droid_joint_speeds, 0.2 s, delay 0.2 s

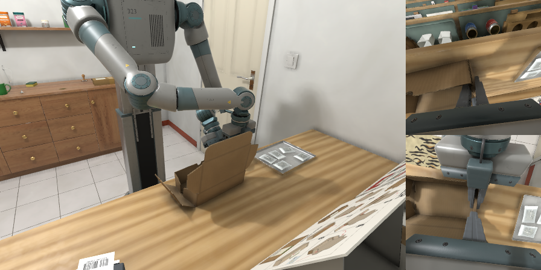R joints 55 -9 -76 61 51 -89 65, 562 157 81, 0 0 -100, -2 100 0, 0. L joints 5 22 -42 111 -14 -72 48, 536 159 32, 68 6 -73, -1 100 7, 10. Torso joints 903. Base. Camera 1107 -373 567, -74 50 -45, 55 83 2

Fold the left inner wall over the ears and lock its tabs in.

[0.01, -0.01, -0.11, -0.11, 0.07, 0.13, -0.02, 1.00, 0.01, 0.00, 0.00, -0.01, 0.01, 0.01, 0.00, 0.94, -0.001, 0.000, 0.000, 0.00]
